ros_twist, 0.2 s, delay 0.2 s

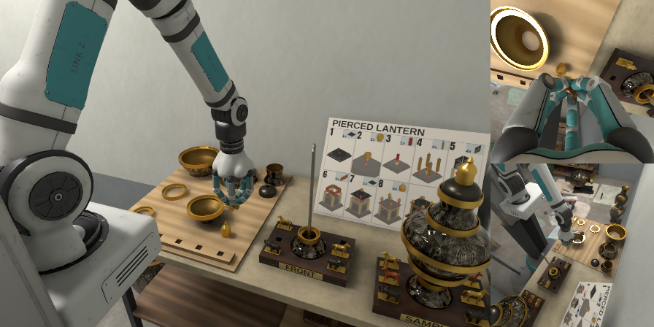R 473 -106 130, -2 1 -100, -62 -78 0, 10, tips 0 -15 146, 10 -4 145, 7 10 145, -7 9 145, -15 -4 146. Base. Camera -187 -435 641, 80 36 -48, 38 -92 -5

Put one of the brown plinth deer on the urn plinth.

twist: {linear: {x: 0.116, y: -0.252, z: 0.006}, angular: {x: 0.04, y: 0.11, z: 0.00}}
gripper: {position: 0.006}
thumb: {thumb_x: 0.000, thumb_y: 0.000, thumb_z: 0.000}
index: {index_x: 0.000, index_y: 0.000, index_z: 0.000}
middle: {middle_x: 0.000, middle_y: 0.000, middle_z: 0.000}
ring: {ring_x: 0.000, ring_y: 0.000, ring_z: 0.000}
little: {little_x: 0.000, little_y: 0.000, little_z: 0.000}
cmd_vel: {linear: {x: 0.000, y: 0.000}, angular: {z: 0.00}}
